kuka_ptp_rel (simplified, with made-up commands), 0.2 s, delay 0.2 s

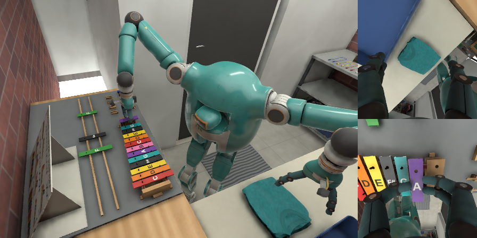R joints 42 129 -49 142 -80 52 -21, 254 -399 914, 1 -1 -100, -54 -84 0, 19, tips 0 -19 130, 12 17 131, -12 17 131. L joints 14 106 23 115 -66 102 -55, 339 402 1081, 0 0 -100, 0 -100 0, 126, tips 0 75 145, 12 -74 147, -12 -74 147. Torso joints 452. Base. Camera 853 219 1646, -67 -36 -65, -53 85 8

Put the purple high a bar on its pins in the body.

R: PTP_REL {A1 -0.27, A2 -0.32, A3 -0.06, A4 -0.02, A5 -0.54, A6 -0.14, A7 0.34}
R: GRIP(4.0)
